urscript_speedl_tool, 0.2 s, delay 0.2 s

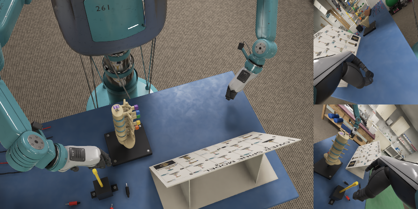R -165 877 292, 4 100 0, 99 -4 15, 51, tips 15 2 124, 15 92 126, 6 44 74. L 309 1105 656, -2 100 -3, 64 3 76, 8, tips 15 -32 124, 16 -64 125, 7 -45 64. Base. Camera 1151, 1 87 48, 100 -1 0

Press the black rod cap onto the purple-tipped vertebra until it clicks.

speedl(in_tool([0.000, 0.000, 0.000, 0.00, 0.00, 0.00]), a=5) # right
rq_move(185) # right
set_thumb([0.000, 0.025, 0.000]) # right
set_index([0.000, -0.041, 0.002]) # right
set_middle([0.000, 0.000, 0.000]) # right
speedl(in_tool([0.071, -0.158, -0.165, 0.00, 0.00, -0.52]), a=5) # left
rq_move(255) # left
set_thumb([0.000, -0.020, -0.005]) # left
set_index([0.000, 0.016, -0.004]) # left
set_middle([0.000, 0.000, 0.000]) # left
set_base([0.000, 0.000, 0.00])
